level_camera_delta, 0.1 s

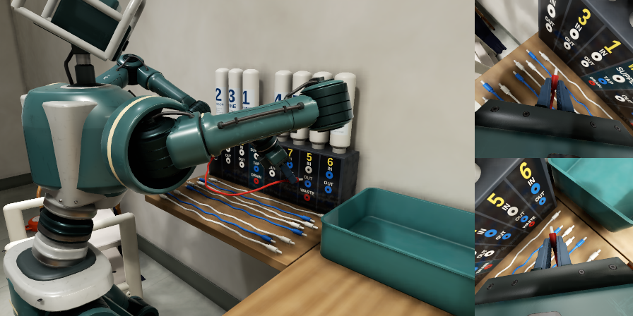R 153 345 923, 56 81 19, 24 5 -97, 12. L -89 344 1157, 15 81 57, 98 -5 -19, 12. Base. Camera 1273, 0 29 96, 100 1 0

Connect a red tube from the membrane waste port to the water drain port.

R508509521502474500488 L553510478499527498488 B500500500
